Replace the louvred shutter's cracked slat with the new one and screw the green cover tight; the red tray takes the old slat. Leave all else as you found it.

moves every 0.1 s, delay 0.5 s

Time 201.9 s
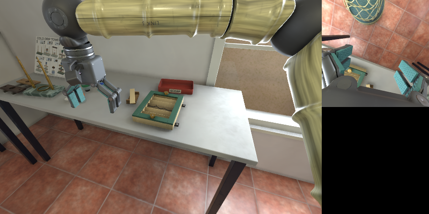C536 R451565340501600499402501521112e571510331

hold
B505500505
B518500519
R499501502 B534501535
B544502546
B546502548
R499499498 B541502541
B529501528
B513500512
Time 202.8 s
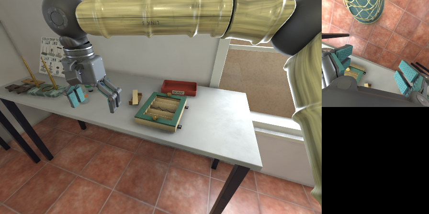C536 R451564340500600500402500521112e571510332

R502498497
hold
hold
hold
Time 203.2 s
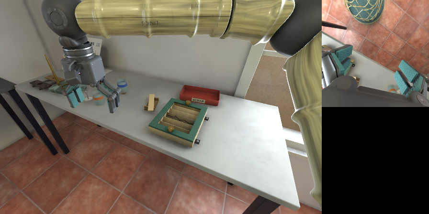C536 R451565340501600499402501521112e572510329

hold
hold
hold
R500500500500501500500
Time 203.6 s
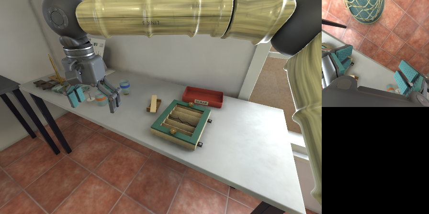C536 R451565340501600499402501521112e571510331

R502501500500505500500
R505502501500512500460
R510505503500524500460
R515507505500535500460
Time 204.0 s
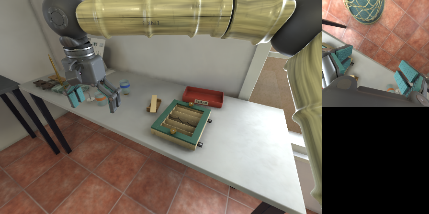C536 R451565340501600499402501521112e571510331

R519509506500544500460
R521510506500549500477
R521511506500552500500
R521510506500553500500e511474476
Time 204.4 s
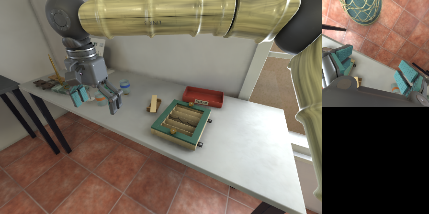C536 R454566341501600499408501540099e573507329

R522510507500553500500e509473474
R522510507500552500500e507474474
R522511506500552500500
R521511506501553500500
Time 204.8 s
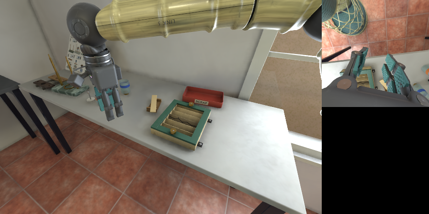C536 R461570343500600499448501585051e578501324

R522511506500553500500
R522510507500552500500
R522511507500552499500e490475472
R521511506500552499500e485474471
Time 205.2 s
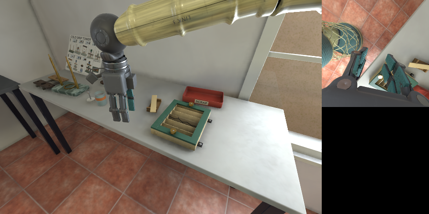C536 R471575346500600499524501597050e582490313

R520510506501553500500e484476472
R521510507501553500500e482478473
R522511507500552500500e477480474
R522511506500552499500e474482474
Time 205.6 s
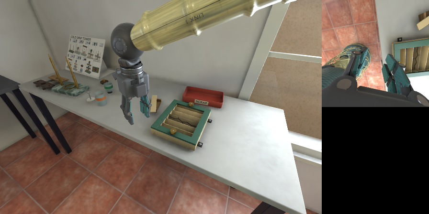C536 R480579349500600499586501550050e583480302

R522511506500552499500e471484476
R522511506500552500500e469485478
R521510507500550500500e480491487
R520510506500549499500e496499497
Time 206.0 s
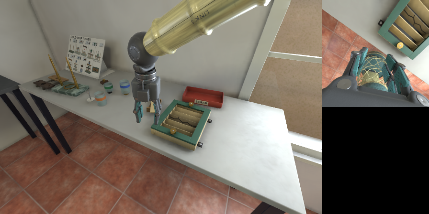C536 R490584352500600500596500473050e576470290

R520510506500548499500e505502503
R520510506500547500500e498499500
R518509506500545500500e496499499
R516509505500542499500e509504505
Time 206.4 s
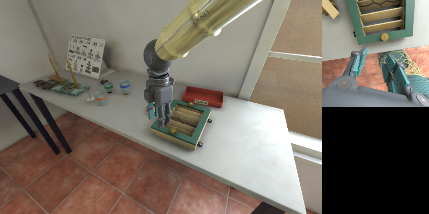C536 R500589355500600500549500413050e565463280

R514507504500533499500e518506508
R510505503500522500500e511503505
R504502501500512500500e502500501
Re498500499
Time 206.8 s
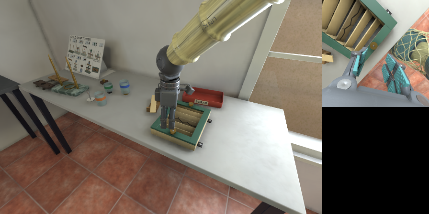C536 R509594358499600500471499404050e563462280

hold
hold
hold
hold
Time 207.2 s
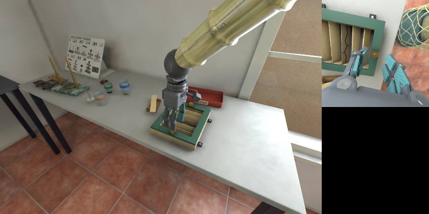C536 R514596359500600500439499421050e568464282

R500504500
R500510501
R499518501
R499523501
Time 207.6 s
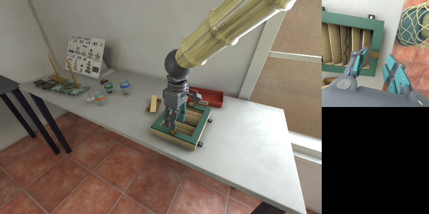C536 R514596359500600500439499421050e567464282

R499521501
R500515501
R500510500
R500506500
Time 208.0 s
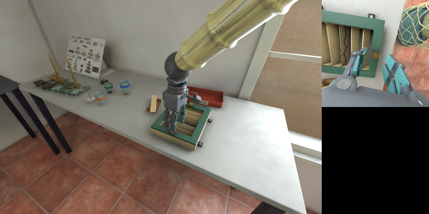C536 R514599360500600500439500421050e567464283

hold
hold
hold
R500500499500500500463
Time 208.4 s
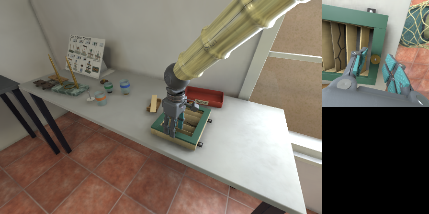C536 R513607360500600499439500421050e564467288

hold
hold
hold
hold
hold
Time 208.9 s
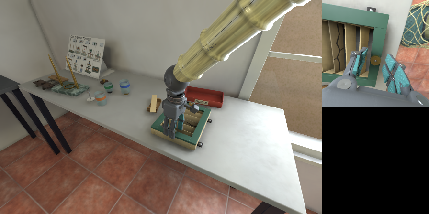C536 R513608360500600500439500421047e564467289

R499500500500494500500
R499500500501483500500
R500500500500469500500
R500499500500456500500
R500499501500448501500
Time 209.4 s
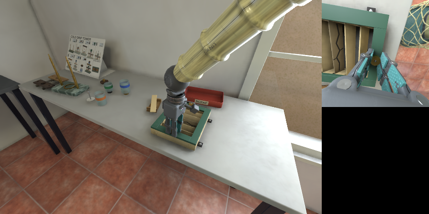C536 R513608360500600500439500421022e564467289

R500499501500446501500
R500499501500447501500
R500499501500447501500
R500499501500446501500
